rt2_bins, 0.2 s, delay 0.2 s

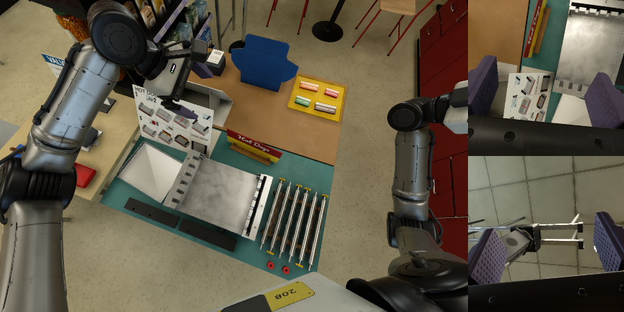R 247 -538 717, -47 -18 86, 73 -63 26, 94. L 511 -18 603, -12 -53 -84, -78 57 -24, 94. Base. Head -17 69. Camera 213 -16 941, 34 -11 -93, -29 -96 0

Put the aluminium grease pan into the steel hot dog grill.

0 175 151 72 97 216 147 0 128 128 128 128 128 128 0 128 128 128 128 128
